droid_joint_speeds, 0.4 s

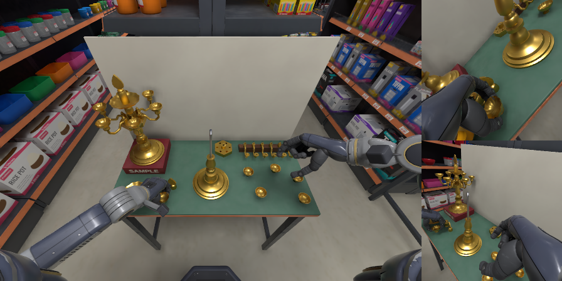R joints 92 66 -73 118 105 -69 4, 382 -213 291, -6 53 -85, 90 39 18, 32, tips 15 14 124, 15 79 125, 6 44 74, -10 40 66, -21 39 59. L joints 87 51 -120 119 21 -54 35, 394 184 49, 2 -1 -100, -96 28 -2, 32, tips 15 -22 125, 24 -69 126, 6 -69 125, -9 -40 64, -22 -40 58. Torso joints 592. Base. Head 0 47. Camera 111 0 673, 68 0 -73, 0 -100 0

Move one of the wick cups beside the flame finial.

[0.00, 0.00, 0.00, 0.00, 0.00, 0.00, 0.00, 0.66, 0.000, 0.000, 0.000, 0.000, 0.000, 0.000, 0.000, 0.000, 0.000, 0.000, 0.000, 0.000, 0.000, 0.000, 0.000, 0.05, 0.00, -0.02, 0.00, -0.02, 0.02, 0.02, 0.68, 0.000, 0.000, 0.000, 0.000, 0.000, 0.000, 0.000, 0.000, 0.000, 0.000, 0.001, 0.003, 0.002, 0.000, 0.002, 0.000, 0.000, 0.000, 0.000, 0.00, 0.00]
